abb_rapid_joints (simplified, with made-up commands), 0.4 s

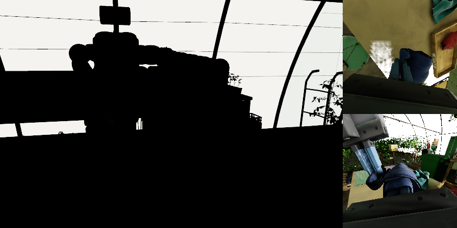R joints 0 -5 -10 121 60 -55 113, 667 48 990, 56 83 0, 80 -54 26, 4. L joints 79 46 -91 128 65 -77 -40, 623 90 995, 24 -16 -96, 79 -54 29, 7. Torso joints 753. Base. Camera 1862 -8 1282, -95 22 -23, 22 98 1
T_ROB_R: MoveAbsJ [-0.4,-5.2,-10.4,121.0,59.7,-55.5,113.5], v10, fine, tool0;
T_ROB_R: g_MoveTo 3.9;
T_ROB_L: MoveAbsJ [79.1,46.5,-91.0,128.4,65.4,-76.7,-40.1], v10, fine, tool0;
T_ROB_L: g_MoveTo 7.4;
Set_torso [753.4];
Set_base [0.0,0.0,0.0];

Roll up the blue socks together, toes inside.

T_ROB_R: MoveAbsJ [-0.4,-5.2,-10.4,121.0,59.8,-55.5,113.6], v10, fine, tool0;
T_ROB_R: g_MoveTo 0.6;
T_ROB_L: MoveAbsJ [76.3,48.7,-90.9,130.8,56.0,-71.3,-37.9], v30, fine, tool0;
T_ROB_L: g_MoveTo 12.4;
Set_base [0.0,-0.1,0.0];
